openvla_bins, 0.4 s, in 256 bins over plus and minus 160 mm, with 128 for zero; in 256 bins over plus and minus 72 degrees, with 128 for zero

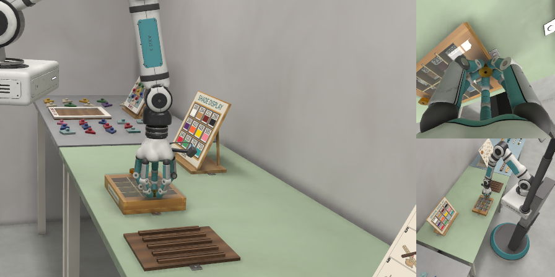R -144 141 1546, -5 98 21, -91 4 -41, 23, tips 0 -19 147, 17 -6 147, 12 16 148, -11 16 146, -18 -6 147. Base. Camera 1394, 6 -98 -21

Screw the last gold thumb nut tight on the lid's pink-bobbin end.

128 128 128 128 122 127 40 128 122 131 137 126 132 136 136 133 124 135 131 121 125 131 128 128 128
